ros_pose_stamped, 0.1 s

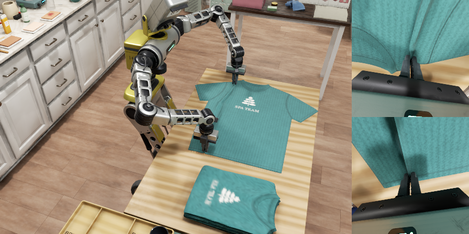R 414 -316 815, 0 0 -100, 100 2 0, 5. L 407 303 815, 1 0 -100, -100 -1 -1, 5. Base. Camera 736 -1498 2048, -29 71 -64, 93 36 -1
right_pose: {position: {x: 0.4140, y: -0.3161, z: 0.8146}, orientation: {x: 0.702, y: 0.713, z: 0.003, w: 0.000}}
right_gripper: {position: 0.0052}
left_pose: {position: {x: 0.4070, y: 0.3028, z: 0.8145}, orientation: {x: -0.709, y: 0.705, z: -0.002, w: 0.003}}
left_gripper: {position: 0.0047}
base: {forward: 0.0000, left: 0.0000, turn_left: 0.000}

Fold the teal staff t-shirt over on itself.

right_pose: {position: {x: 0.4130, y: -0.3162, z: 0.8117}, orientation: {x: 0.702, y: 0.712, z: 0.002, w: -0.001}}
right_gripper: {position: 0.0059}
left_pose: {position: {x: 0.4069, y: 0.3037, z: 0.8126}, orientation: {x: -0.710, y: 0.705, z: 0.000, w: 0.003}}
left_gripper: {position: 0.0057}
